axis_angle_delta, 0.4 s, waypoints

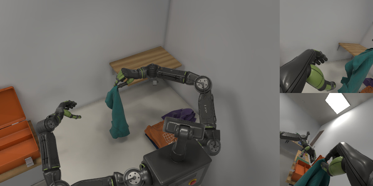R 507 90 473, 6 80 -59, 4 59 81, 0, tips 19 40 123, 16 56 125, 6 45 62, -10 43 56, -22 42 51. L 497 330 393, 6 -81 -58, -99 2 -14, 70, tips 15 -4 125, 21 -89 125, 4 -89 125, -13 -90 122, -28 -92 108. Base. Camera -451 496 1429, 62 -36 -70, -46 -89 5

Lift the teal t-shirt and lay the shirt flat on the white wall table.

right position: 0.0 0.1 0.0; thumb: -0.2 1.4 -0.6; index: 0.3 -1.6 -0.7; middle: 0.0 0.0 0.0; ring: 0.0 0.0 0.0; little: 0.0 0.0 0.0
left position: 0.0 0.0 0.0; rotation: -0.85 -0.44 0.30 0.4; gripper: 7.0; index: 0.0 0.0 0.0; middle: 0.0 -0.1 0.0; ring: 0.0 0.0 0.0; little: 0.0 0.0 0.0
base: 0.0 0.0 0.0
